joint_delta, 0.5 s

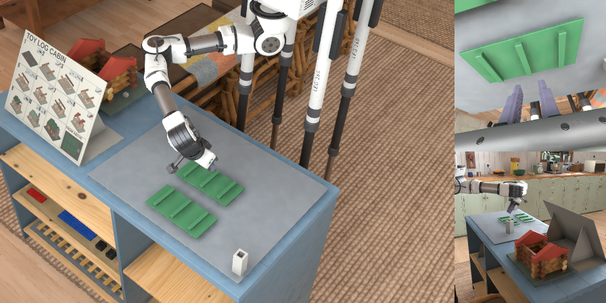R joints 41 87 -95 102 -67 100 63, 623 89 97, -51 1 -86, -2 -100 0, 26. Torso joints 652. Base. Camera 1571 875 1360, -57 -43 -70, -64 77 5

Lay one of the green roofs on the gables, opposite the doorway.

R488499499493497501490500 B500500500
